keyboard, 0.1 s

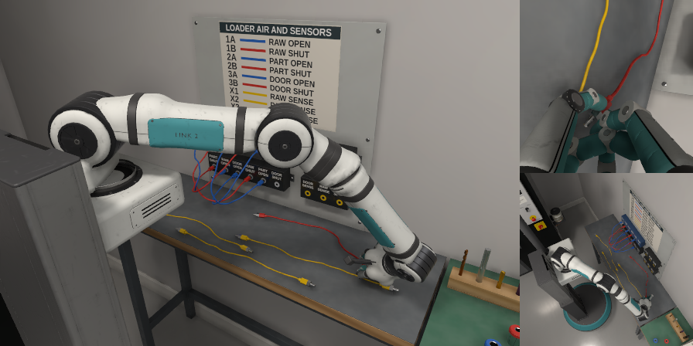R 273 733 833, -15 67 73, 86 -28 44, 18, tips 0 -13 144, -14 4 120, 15 22 108, -6 9 149, 20 7 92. Base. Camera 1646, -2 46 89, 100 4 0

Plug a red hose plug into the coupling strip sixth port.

> a5 r13 s4 q1 x15
